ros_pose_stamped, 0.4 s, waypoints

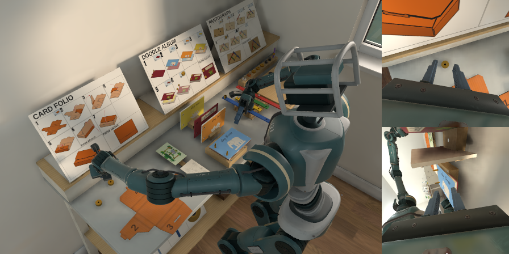R 407 -179 77, -23 91 -36, 18 -32 -93, 28. L 607 446 77, 40 -22 -89, -48 -87 0, 38. Base. Camera -209 847 1156, 48 -54 -69, -74 -67 1
right_pose: {position: {x: 0.4068, y: -0.1788, z: 0.0774}, orientation: {x: -0.812, y: -0.139, z: 0.043, w: 0.565}}
right_gripper: {position: 0.0283}
left_pose: {position: {x: 0.6069, y: 0.4456, z: 0.0773}, orientation: {x: 0.941, y: -0.244, z: 0.227, w: 0.056}}
left_gripper: {position: 0.0379}
base: {forward: 0.0000, left: 0.0000, turn_left: 0.000}

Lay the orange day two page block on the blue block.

right_pose: {position: {x: 0.4284, y: -0.2008, z: 0.0991}, orientation: {x: -0.775, y: -0.288, z: -0.111, w: 0.552}}
left_pose: {position: {x: 0.6069, y: 0.4452, z: 0.0767}, orientation: {x: 0.941, y: -0.244, z: 0.227, w: 0.056}}
